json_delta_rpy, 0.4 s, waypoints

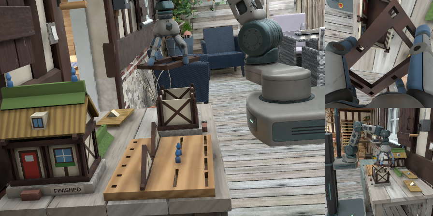R 423 -393 258, 1 -1 -100, 83 -56 1, 144, tips 0 -81 158, 112 0 148, 0 82 159, -112 0 148. Base. Camera 315 1115 460, 10 -96 -25, -99 -8 -10

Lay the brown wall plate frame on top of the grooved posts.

{"arm": {"position": {"x": -20.0, "y": 69.9, "z": -33.3}, "rotation": {"roll": 0.2, "pitch": -0.2, "yaw": 24.8}, "grip": 0.80, "thumb": {"thumb_x": 0.0, "thumb_y": 24.5, "thumb_z": 2.4}, "index": {"index_x": -2.5, "index_y": 0.0, "index_z": 2.3}, "middle": {"middle_x": 0.0, "middle_y": -39.8, "middle_z": 1.0}, "ring": {"ring_x": 3.3, "ring_y": 0.0, "ring_z": 2.2}}}
